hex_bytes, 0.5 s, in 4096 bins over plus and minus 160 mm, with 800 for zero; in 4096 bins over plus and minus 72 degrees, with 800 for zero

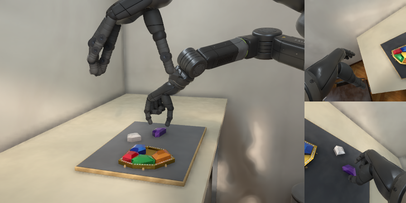R 19 264 887, 0 100 -1, -90 0 44, 29, tips 15 16 124, 15 78 126, 6 44 74, -10 40 66, -21 39 60. L -30 44 465, 0 100 0, 99 0 -13, 96, tips 15 12 123, 21 -106 124, 4 -106 125, -13 -107 122, -28 -104 102. Camera 321, 0 22 98, 100 1 0

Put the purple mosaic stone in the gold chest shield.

7F280581C800800800B3D7FF80D8008007ED8008008008008008008008008008008027FF800800800800000800800800800800800800800800800800800800800800
